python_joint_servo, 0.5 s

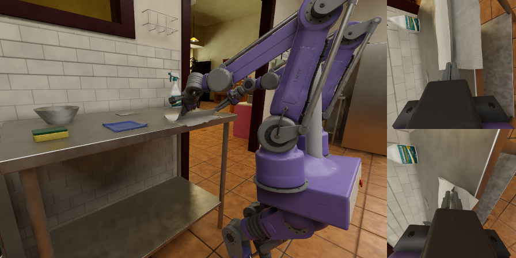R joints -10 -24 113 -2 28 97, 396 -98 948, 78 14 -62, -62 0 -78, 6. L joints 20 -19 115 54 51 -144, 390 184 953, 72 -37 -58, -63 0 -78, 2. Torso joints 236. Camera -283 774 1102, 69 -68 -25, -70 -71 2
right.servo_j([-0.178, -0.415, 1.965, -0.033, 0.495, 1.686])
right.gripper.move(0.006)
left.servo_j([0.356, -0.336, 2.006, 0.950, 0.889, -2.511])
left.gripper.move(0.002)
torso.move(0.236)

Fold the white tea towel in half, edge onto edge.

right.servo_j([-0.208, -0.475, 2.069, -0.111, 0.446, 1.761])
right.gripper.move(0.005)
left.servo_j([0.402, -0.366, 2.154, 1.033, 0.894, -2.606])
left.gripper.move(0.000)
